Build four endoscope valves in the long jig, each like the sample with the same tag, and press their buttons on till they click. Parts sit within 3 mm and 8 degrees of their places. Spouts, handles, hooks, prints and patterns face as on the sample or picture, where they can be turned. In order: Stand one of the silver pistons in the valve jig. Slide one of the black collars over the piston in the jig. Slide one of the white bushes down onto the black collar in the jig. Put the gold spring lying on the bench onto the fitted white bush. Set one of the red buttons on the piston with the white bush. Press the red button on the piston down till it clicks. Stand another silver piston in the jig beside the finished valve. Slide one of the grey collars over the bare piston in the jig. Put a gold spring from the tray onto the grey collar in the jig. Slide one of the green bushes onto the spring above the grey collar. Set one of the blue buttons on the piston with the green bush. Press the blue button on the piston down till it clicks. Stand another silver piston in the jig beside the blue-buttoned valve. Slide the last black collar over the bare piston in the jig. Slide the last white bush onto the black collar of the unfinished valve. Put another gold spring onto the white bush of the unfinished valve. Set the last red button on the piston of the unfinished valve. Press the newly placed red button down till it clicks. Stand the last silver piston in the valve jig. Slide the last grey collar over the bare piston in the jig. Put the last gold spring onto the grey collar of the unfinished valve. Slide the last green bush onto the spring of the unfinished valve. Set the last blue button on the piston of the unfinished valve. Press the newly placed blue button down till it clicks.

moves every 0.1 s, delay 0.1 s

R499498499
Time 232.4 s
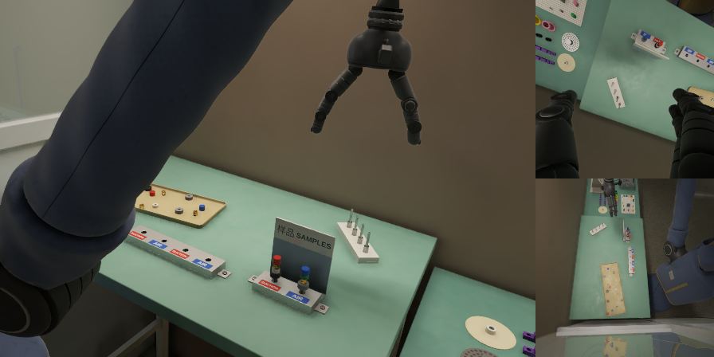C522 R551549446500600499402500518152t500408677i515590678m485590678e506470343

hold
R498499499
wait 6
Rt500501500i500499500m500499500
R500502501500496500500t500509500i500491500m500491500
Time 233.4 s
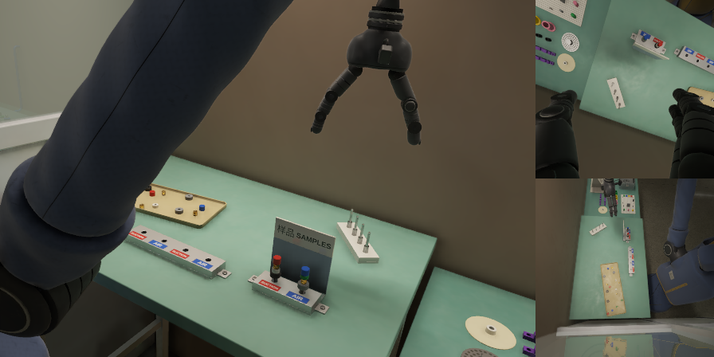C522 R551549446499600499402500518152t500408677i515590678m485590678e506470343

R503507502500492500500t500512500i500488500m500488500
R505513504500488500500t500511500i500489500m500489500e503501504
R507517505500485499500t500509499i500490499m500490499e504502505
R507520506500482499500t500507500i500489500m500489500e510506504
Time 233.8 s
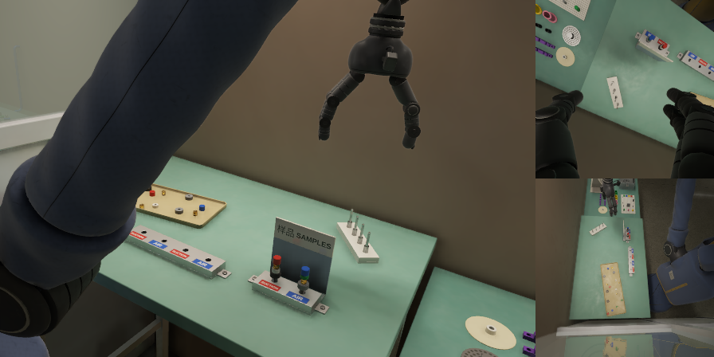C522 R553554447499600499400499504134t500421677i515577679m485577679e507470346

R508523507501480500500t500506500i500489500m500489500e515509504
R509525507501480500500t500506500i500489500m500489500
R509525507501480499500t500507500i500489500m500489500
R509524507501479499500t500507500i500489500m500489500
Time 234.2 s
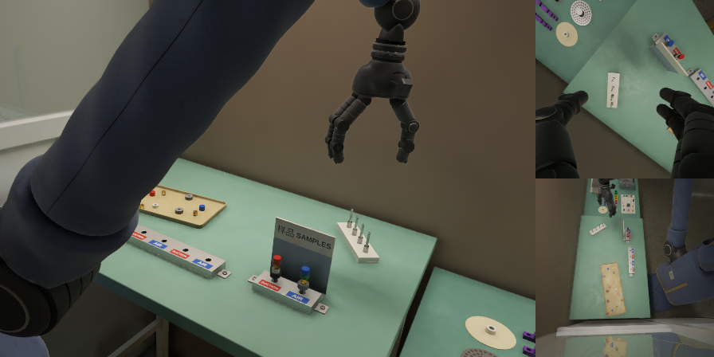C522 R557565451500600499404499474113t500429677i515564678m485564678e512473348

R509525507501479499500t500508500i500489500m500489500
R509525507501480499500t500508500i500489500m500489500e519514506
R509525506500481500500t500509500i500488497m500488497e521516506
R507523506500482500500t500509500i500488492m500488492
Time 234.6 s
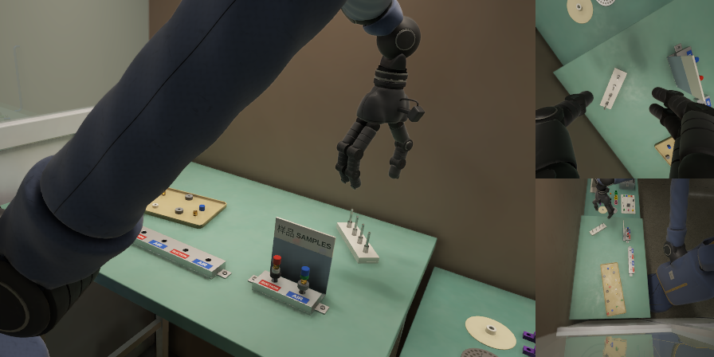C522 R562577455500600500417500445090t500438677i515551678m485551678e519478351

R506519505501485499500t500509499i500488486m500488486
R504514503501489499500t500509500i500488485m500488485e514511503
R502510502500492500500t500511494i500489489m500489489e515513502
R501505501500496500500t500512489i500490495m500490495
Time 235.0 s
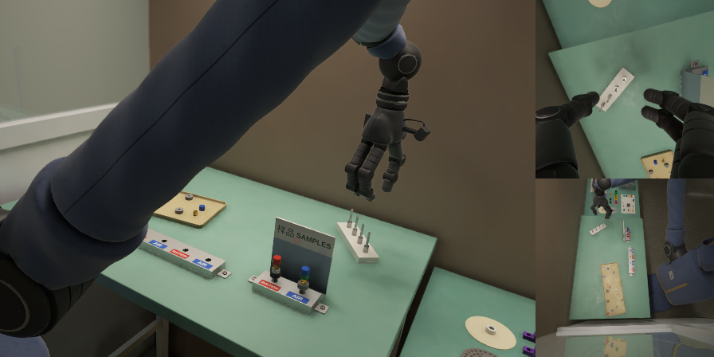C522 R565586457500600500430500428063t500449677i515535663m485535663e524482353

Rt500512485i500491498m500491498
R498498499t500512487i500488500m500488500
Rt500510492i500495500m500495500
Rt500508496i500495500m500495500
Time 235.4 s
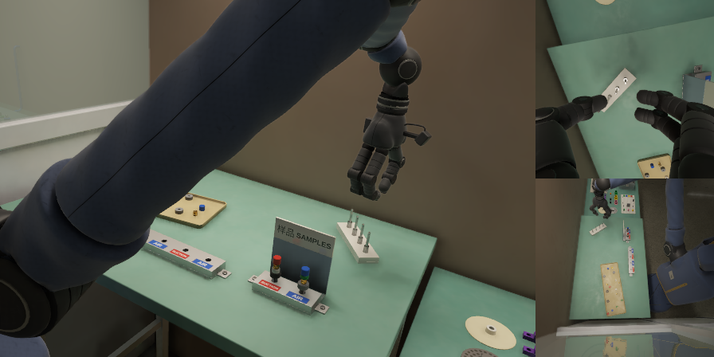C522 R565587457500600500432500427035t500465661i515523660m485523660e524482353

Rt500506499i500497500m500497500
R499498499t500505500
R498497498t500508501
Rt500506500
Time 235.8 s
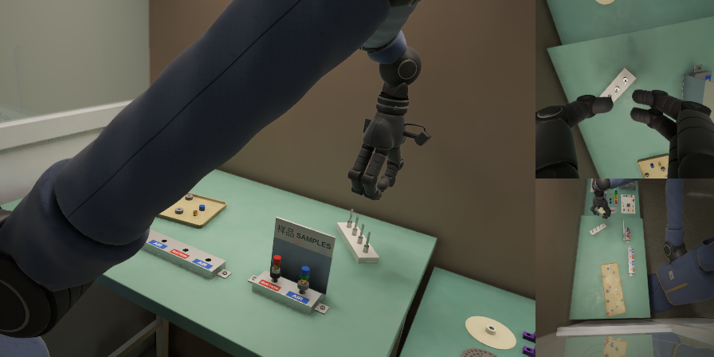C522 R565587457500600500432500427024t500473659i515519660m485519660e524482353

Rt500505500
Rt500501499i500498499m500498499
Rt500503498i500496498m500496498
R499498499t500501499i500498499m500498499
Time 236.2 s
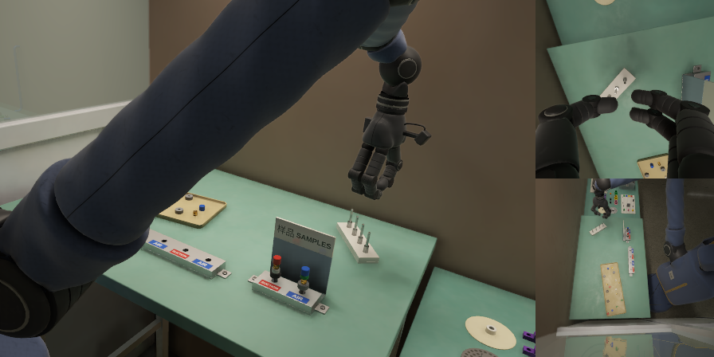C522 R565587457500600500432500427016t500478658i515518660m485518660e524482352

R500498498t500501501i500501501m500501501 B499500501
R502498497i500502501m500502501 B498501503
R504498496500501500500 B497501505
R505498495t500501500 B495501506
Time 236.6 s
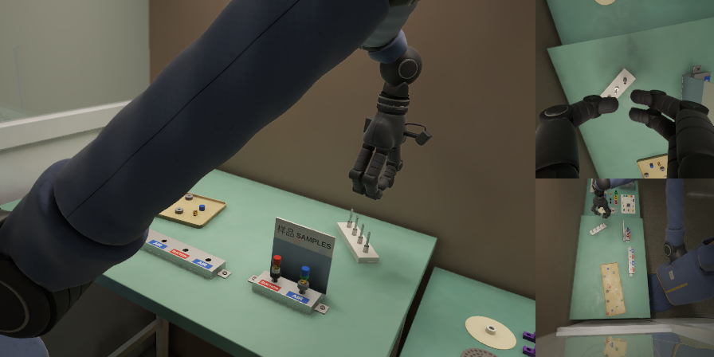C522 R565586457500600500432500427016t500479659i515518660m485518660e524482353

R506499494500502499500 B494502508
R508498492 B493502509
R509498492500502500500 B492502510
R511498490500503500500 B492503512
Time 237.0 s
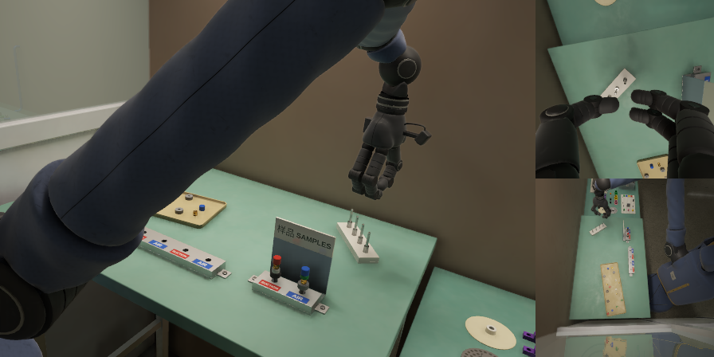C522 R565586457500600500432500427015t500480659i515518660m485518660e523483353

R512499490500503500500 B491503513
R512498490500503500500 B489503514
R514498488500503499500 B488503516
R515498486500503499500 B488503517
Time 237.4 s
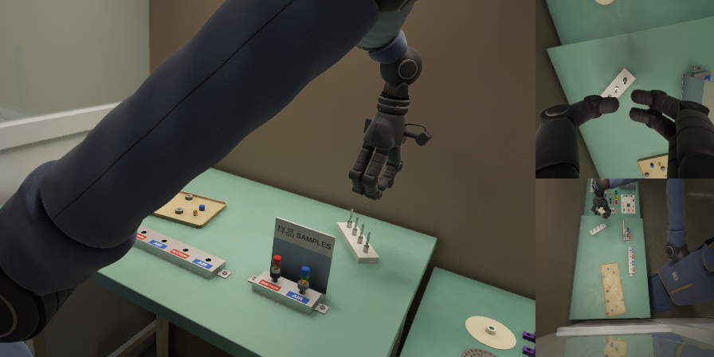C522 R565586457500600500432500427015t500480659i515518660m485518660e522484353

R516499486500504500500 B487504517
R517499487500504500500 B487504518
R518497486500504499500 B486504519
R519498485500504499500 B485504520
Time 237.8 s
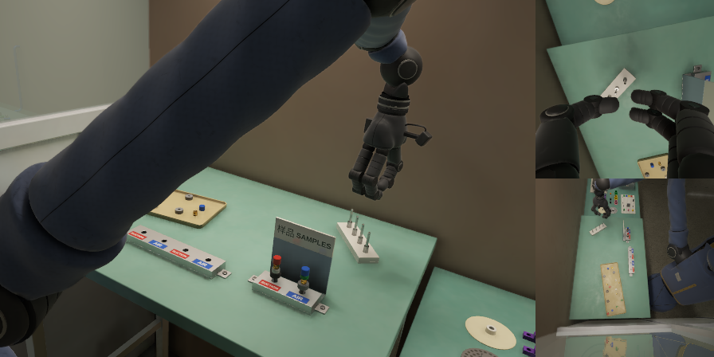C522 R565586457500600500431500427015t500480659i515518660m485518660e520485354

R519499483500504500500 B485504521
R520498484500504500500 B485504521
R520499484500504499500 B484504521
R520498484500504499500 B484505522
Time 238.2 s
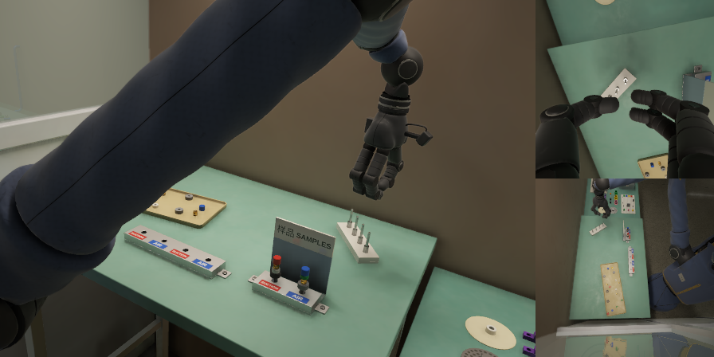C522 R566587457500600500432500427015t500480659i515518660m485518660e519486354

R520498483500504500500 B484505522
R519498484499504500500 B484504521
R520499484499505499500 B484504522
R521499484500505499500 B484505522
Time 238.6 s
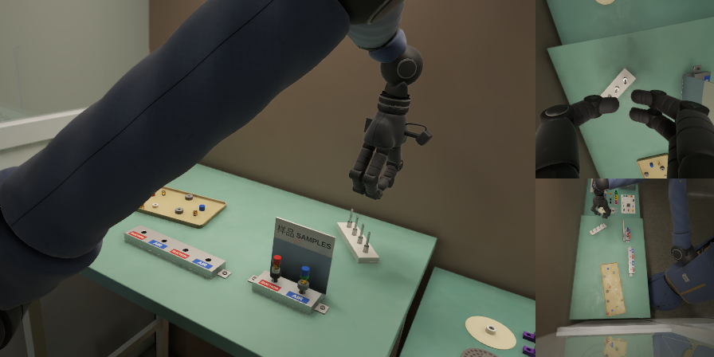C522 R565587457500600500432500427015t500480659i515518660m485518660e516487356

R520498484500504500500 B484505521
R519498483500504500500 B485504521
R519499484500504499500 B485504520
R519499485500504499500 B485504519
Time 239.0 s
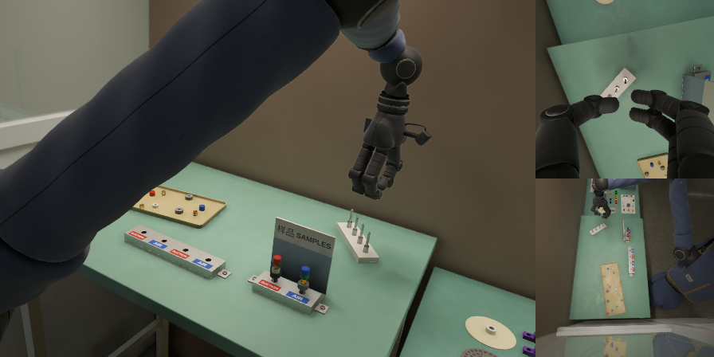C522 R566587457500600500432500427015t500480659i515518660m485518660e515488356

R517498485500504500500 B486504519
R516498486500504500500 B487504519
R515499488500503499500 B488504517
R515499488500503499500 B488503516
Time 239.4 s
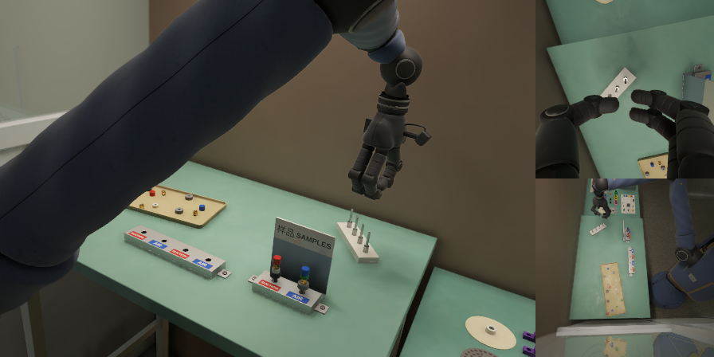C522 R565587457500600500432500427015t500480659i515518660m485518660e513489357

R514498488500503500500 B489503515
R513498488500503500500 B490503514
R511498490500502499500 B491503513
R510498492500502499500 B491502511
